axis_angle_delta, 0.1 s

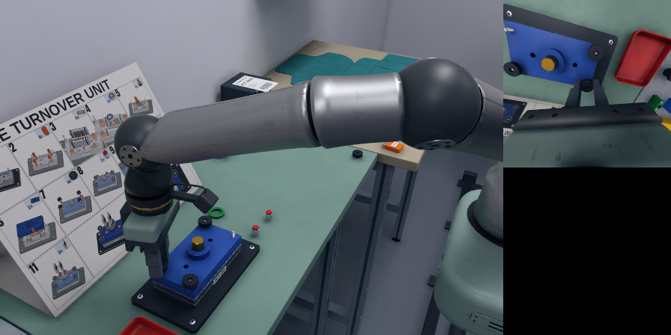R 540 401 931, 0 0 -100, -32 95 0, 22. Base. Camera 157 808 1467, 39 -74 -54, -88 -48 1

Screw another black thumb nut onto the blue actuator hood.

position: 0.0 0.0 -0.1; rotation: -0.49 -0.09 0.87 0.2; gripper: 0.0
base: 0.0 0.0 0.0
